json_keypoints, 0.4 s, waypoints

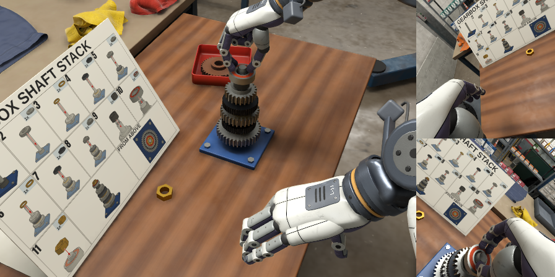R 649 -260 945, 3 0 -100, 99 -15 3, 20, tips 14 32 123, 23 67 125, 6 66 125, -10 40 66, -21 39 60. L 539 122 931, 0 0 -100, -100 0 0, 96, tips 15 12 123, 21 -106 124, 4 -106 125, -13 -107 122, -28 -104 102. Base. Camera 600 469 1435, 11 -72 -69, -99 -16 0
{"right": {"points": [645.2, -260.0, 1064.7, 629.2, -256.7, 944.2, 668.3, -262.8, 945.4], "thumb": [14.1, 31.9, 123.2], "index": [23.4, 66.6, 124.9], "middle": [6.2, 66.3, 124.7], "ring": [-9.9, 40.4, 65.9], "little": [-21.3, 39.2, 59.7]}, "left": {"points": [538.4, 122.2, 1050.7, 480.9, 121.9, 930.5, 596.9, 122.0, 931.0], "thumb": [15.0, 12.0, 123.1], "index": [21.1, -105.6, 124.2], "middle": [4.0, -106.2, 125.3], "ring": [-12.6, -106.9, 121.5], "little": [-28.2, -104.4, 102.2]}, "base": [0.0, 0.0, 0.000]}

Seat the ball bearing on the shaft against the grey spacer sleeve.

{"right": {"points": [649.3, -260.4, 1051.0, 617.6, -255.8, 930.9, 681.6, -265.8, 931.1], "thumb": [16.1, 13.3, 125.4], "index": [24.4, 73.7, 126.4], "middle": [7.1, 73.3, 127.1], "ring": [-10.0, 40.4, 65.9], "little": [-21.1, 39.3, 59.8]}, "left": {"points": [542.9, 120.7, 1049.0, 484.9, 120.6, 929.0, 600.9, 120.6, 928.9]}}
